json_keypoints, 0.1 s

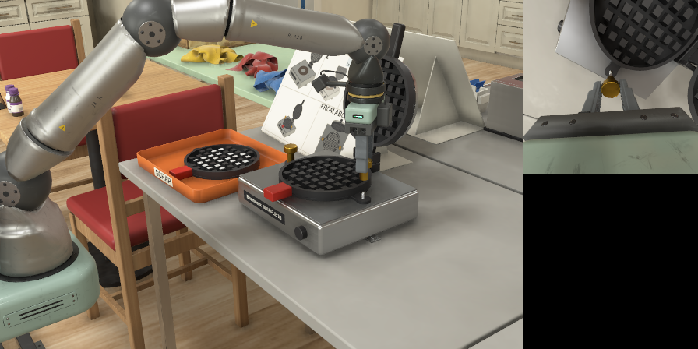R 589 -310 150, 0 0 -100, 82 57 0, 28. Camera -157 -1135 607, 49 78 -40, 83 -55 -4
{"arm": {"points": [589.5, -309.7, 270.5, 569.4, -323.7, 150.6, 609.0, -295.9, 150.4]}}

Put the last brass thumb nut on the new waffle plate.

{"arm": {"points": [589.5, -309.7, 266.5, 581.0, -315.5, 146.5, 597.4, -304.1, 146.5]}}
